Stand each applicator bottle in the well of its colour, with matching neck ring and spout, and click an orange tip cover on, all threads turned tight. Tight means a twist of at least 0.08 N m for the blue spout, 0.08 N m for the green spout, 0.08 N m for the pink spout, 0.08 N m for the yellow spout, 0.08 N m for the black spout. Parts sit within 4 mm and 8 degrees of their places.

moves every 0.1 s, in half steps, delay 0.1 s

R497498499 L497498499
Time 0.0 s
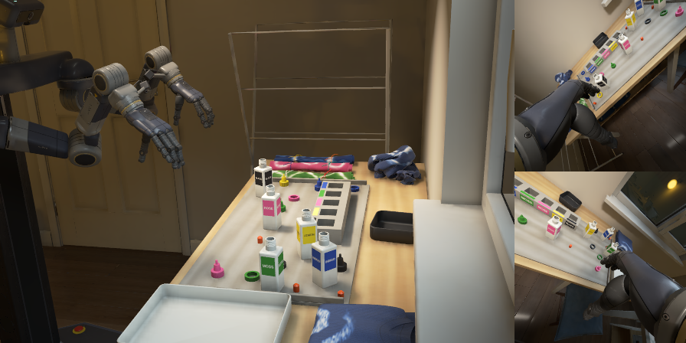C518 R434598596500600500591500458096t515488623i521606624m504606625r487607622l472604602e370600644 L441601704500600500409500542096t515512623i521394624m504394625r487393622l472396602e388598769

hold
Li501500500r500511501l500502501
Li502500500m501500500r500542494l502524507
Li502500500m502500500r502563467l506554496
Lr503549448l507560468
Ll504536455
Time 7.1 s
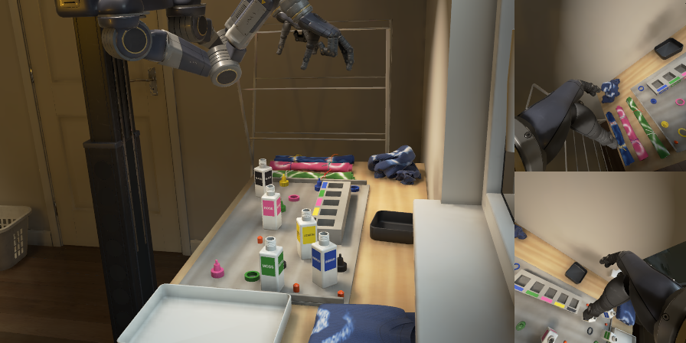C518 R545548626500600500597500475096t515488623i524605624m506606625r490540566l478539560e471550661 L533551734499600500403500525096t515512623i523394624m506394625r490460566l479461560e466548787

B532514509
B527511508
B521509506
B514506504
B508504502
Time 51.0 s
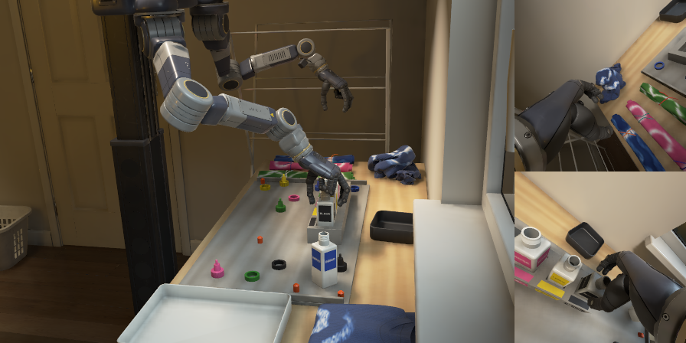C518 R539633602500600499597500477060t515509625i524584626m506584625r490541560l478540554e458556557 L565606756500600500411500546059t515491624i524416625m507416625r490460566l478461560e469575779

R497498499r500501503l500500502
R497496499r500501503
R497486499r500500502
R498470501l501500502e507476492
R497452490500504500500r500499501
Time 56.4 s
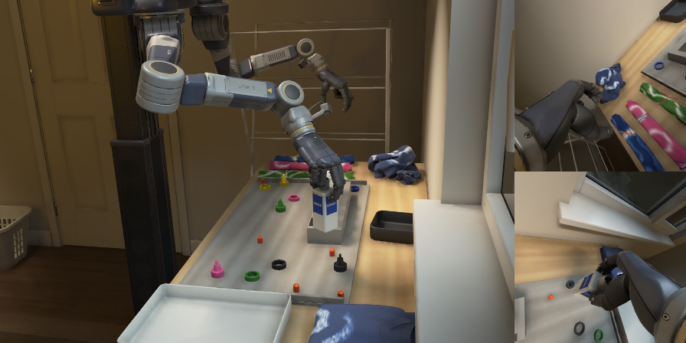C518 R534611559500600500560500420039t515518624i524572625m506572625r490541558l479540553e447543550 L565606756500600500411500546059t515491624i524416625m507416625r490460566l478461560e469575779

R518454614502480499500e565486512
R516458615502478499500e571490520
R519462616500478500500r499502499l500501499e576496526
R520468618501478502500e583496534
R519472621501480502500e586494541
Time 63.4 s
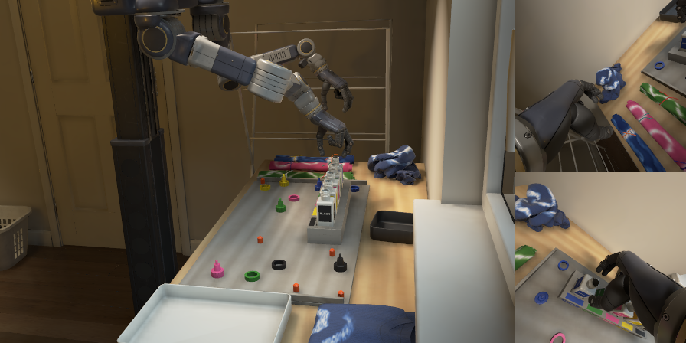C518 R552622672499600501598501479051t515514625i524580626m506580625r490540566l478539560e504553603 L565606756500600500411500546059t515491624i524416625m507416625r490460566l478461560e469575779

R406512505499522498500e491528518
R403544507497522499500e485546528
R413570506498520501500e480554531
R428584503500518500500e475554531
R445592503500514500500e472550528
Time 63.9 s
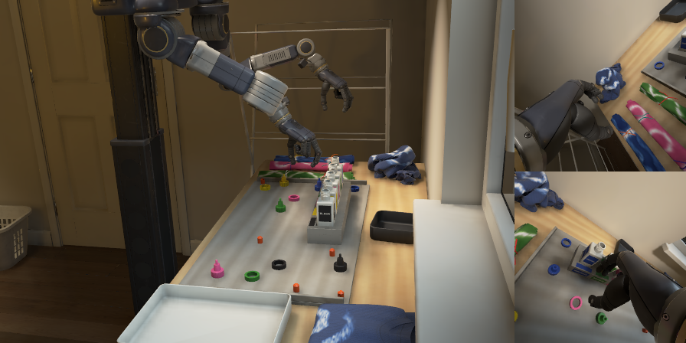C518 R528631674500600500591500459051t515514625i524579626m506579625r490540566l478539560e501561608 L565606756500600500411500546059t515491624i524416625m507416625r490460566l478461560e469575779

R462592501500508500500e473544527
R479572499500504500500e480530519
R492548497
R497522499
R497506499
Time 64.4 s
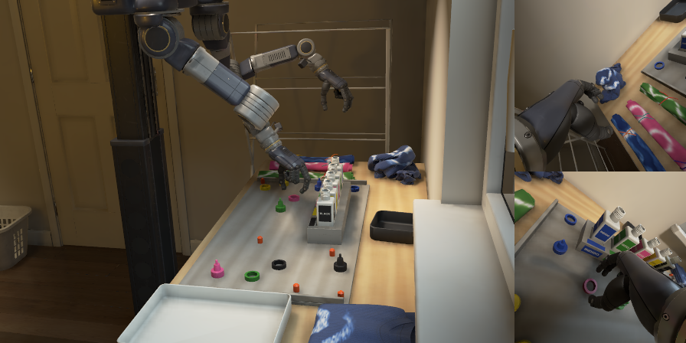C518 R521650674500600500589500454051t515514625i524579626m506579625r490540566l478539560e495571614 L565606756500600500411500546059t515491624i524416625m507416625r490460566l478461560e469575779

hold
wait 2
R499512498
R500524500
R498526501
R497520499
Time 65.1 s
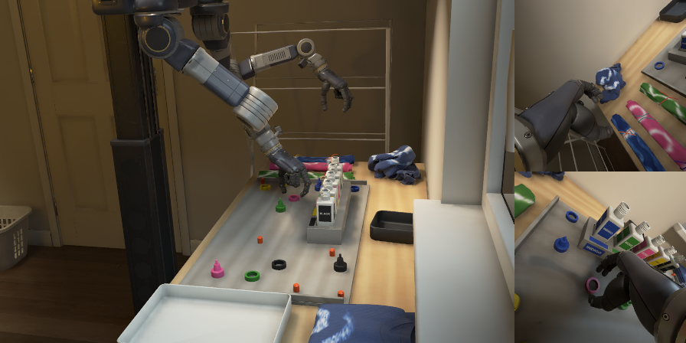C518 R521652674500600500589500454051t515514625i524579626m506579625r490540566l478539560e494573615 L565606756500600500411500546059t515491624i524416625m507416625r490460566l478461560e469575779

R497514499
R497510499
R499506498
hold
R496504497m501500500
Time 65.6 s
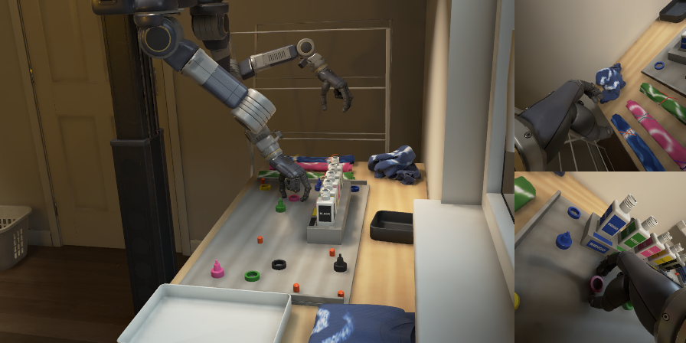C518 R521657675500600500589500454051t515514625i524579625m506579625r490540566l478539560e493574616 L565606756500600500411500546059t515491624i524416625m507416625r490460566l478461560e469575779

hold
Rt500504500i500496500m501496500
R496502497t500505500i500495500m500495500
R496500497i500495500
Rt500505500i500495500m500495500
Rt500505500i500494500m500495500
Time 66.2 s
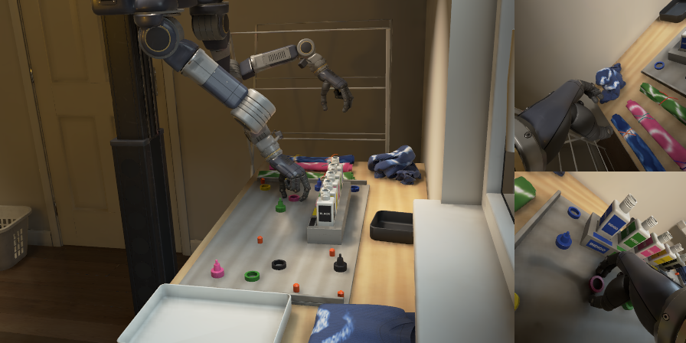C518 R521657674500600500589500454045t515515625i524576626m506575625r490540566l478539560e493574615 L565606756500600500411500546059t515491624i524416625m507416625r490460566l478461560e469575779

R497500499t500505500i500494500m500495500
Rt500506500i500494500m500495500
Rt500506500i500494500m500495500
Rt500507500i500494500m500495500
Rt500508499i500494500m500495500
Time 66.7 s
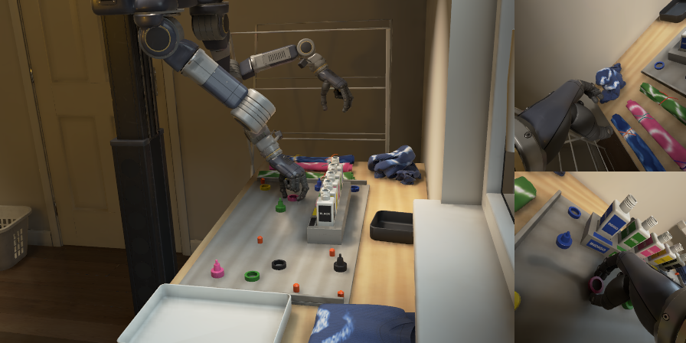C518 R521657675500600500589500454034t515518625i524567626m507567625r490540566l478539560e493574616 L565606756500600500411500546059t515491624i524416625m507416625r490460566l478461560e469575779

Rt501504499i500499500m500495500
Rt501508499i499497499m500499499
R498498496t501513498i499495498m500497498r500500498l500500498
R498482496t501518497i499493498m499495498r500500497l501500497e509490495
R500460496i499492498m499494498e515482490
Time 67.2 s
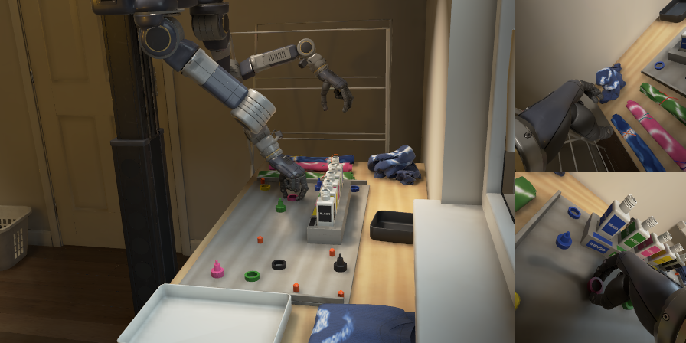C518 R521656674500600500589500454030t515520625i524564626m507564625r490540565l478539559e493574615 L565606756500600500411500546059t515491624i524416625m507416625r490460566l478461560e469575779

R507432487r500500497l501501497e518474473
R514412475r500500497e521464458
R526404458r500500497l500500498e521456444
R534406444r500500497l500500498e515452436
R541414434e507450431
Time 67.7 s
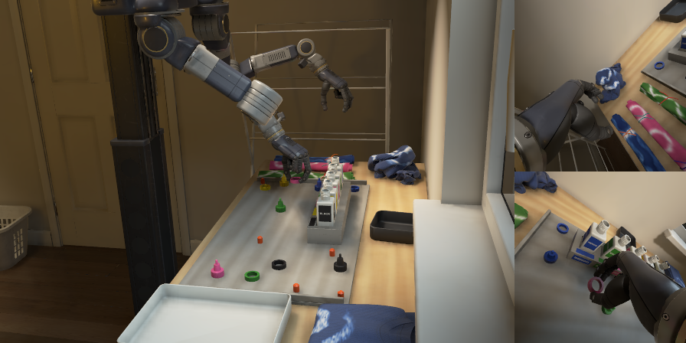C518 R525638669500600500589500454029t514521625i524565626m506564625r490540561l479540555e498566606 L565606756500600500411500546059t515491624i524416625m507416625r490460566l478461560e469575779

R546424427r500501497l500501498e501450428
R551436420e493452425
R554448416e483456428
R552470417r499501499l500501499e478462435
R548492422
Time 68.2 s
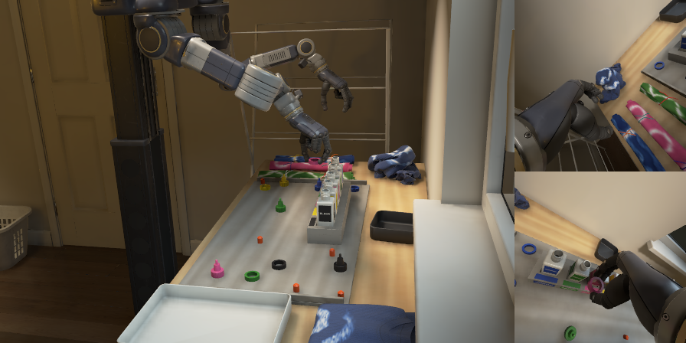C518 R538618649500600500589500454029t514521625i524565626m506564625r491541557l479541552e497553586 L565606756500600500411500546059t515491624i524416625m507416625r490460566l478461560e469575779

R533512445
R516524474r500502499
R504518491
hold
hold
